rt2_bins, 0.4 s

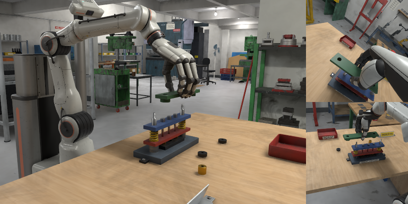R 511 76 1061, 2 6 -100, 100 -1 2, 41, tips 22 35 177, 29 98 178, 6 96 178, -18 94 173, -39 93 155. Base. Camera 905 -801 1202, -49 85 -19, 86 50 1

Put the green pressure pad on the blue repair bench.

0 135 188 126 129 128 129 206 128 128 128 128 128 128 128 128 128 128 128 128 128 128 128 128 128 128
